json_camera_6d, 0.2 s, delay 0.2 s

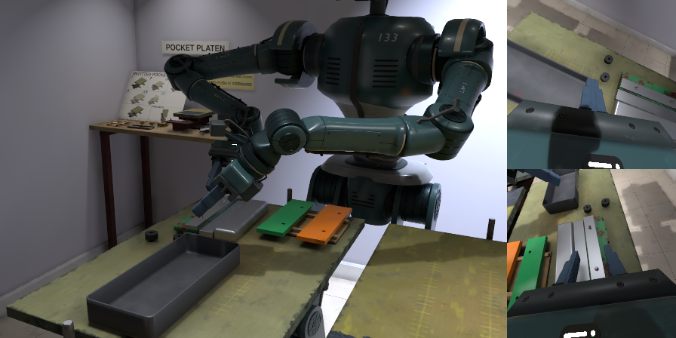R -72 39 1093, -30 75 -58, -93 -10 35, 45. L -94 71 866, -71 64 31, 19 -25 95, 0. Base. Camera 1271, 1 -96 -26
{"right": {"position": [-0.072, 0.039, 1.093], "rotation": [-0.206, -0.649, -0.733, -0.931, -0.100, 0.351], "gripper": 0.045}, "left": {"position": [-0.094, 0.071, 0.866], "rotation": [-0.681, -0.730, -0.058, 0.191, -0.253, 0.948], "gripper": 0.000}, "base": [0.000, 0.000, 0.000]}

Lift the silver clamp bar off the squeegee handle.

{"right": {"position": [-0.077, 0.059, 1.088], "rotation": [-0.206, -0.649, -0.733, -0.931, -0.100, 0.350], "gripper": 0.045}, "left": {"position": [-0.094, 0.071, 0.866], "rotation": [-0.681, -0.730, -0.058, 0.190, -0.254, 0.948], "gripper": 0.000}, "base": [0.000, 0.000, 0.000]}
